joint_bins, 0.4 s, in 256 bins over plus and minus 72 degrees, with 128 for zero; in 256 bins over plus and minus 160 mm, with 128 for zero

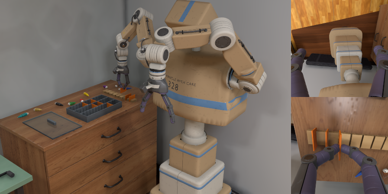R joints 48 147 -115 106 -33 22 140, -132 -619 81, -1 0 -100, 6 -100 0, 0, tips 0 -6 145, 0 8 146. L joints 143 -6 -126 77 -63 58 -100, 400 82 294, 0 0 -100, 0 -100 0, 126, tips 0 75 146, 0 -74 147. Torso joints 461. Base. Camera 1336 832 856, -70 -60 -38, -65 76 0

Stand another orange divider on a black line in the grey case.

110 120 157 145 127 119 113 0 128 128 128 128 128 128 128 128 128 128 128 128 128 255 128 128 128 128 128 128 128 128 128 128
